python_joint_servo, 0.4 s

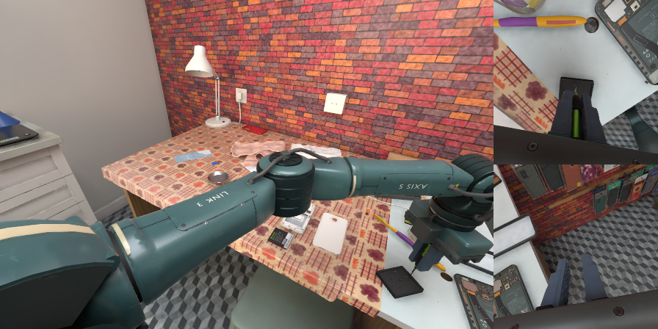R joints 69 75 -74 121 -138 70 70, 511 -366 92, 68 -20 -71, -29 -96 0, 18. L joints 88 -10 -86 48 -95 92 8, 525 -93 67, 0 0 -100, -77 -64 0, 11. Torso joints 252. Base. Head 35 30. Camera 103 52 454, 71 49 -51, 57 -82 0
right.servo_j([1.200, 1.308, -1.286, 2.109, -2.413, 1.218, 1.220])
right.gripper.move(0.018)
left.servo_j([1.531, -0.181, -1.496, 0.843, -1.657, 1.601, 0.147])
left.gripper.move(0.011)
torso.move(0.252)
base.move(0.000, 0.000, 0.000)
head.move(0.611, 0.532)

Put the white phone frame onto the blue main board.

right.servo_j([1.219, 1.250, -1.281, 2.102, -2.387, 1.280, 1.192])
left.servo_j([1.548, -0.143, -1.484, 0.892, -1.645, 1.621, 0.157])
left.gripper.move(0.000)
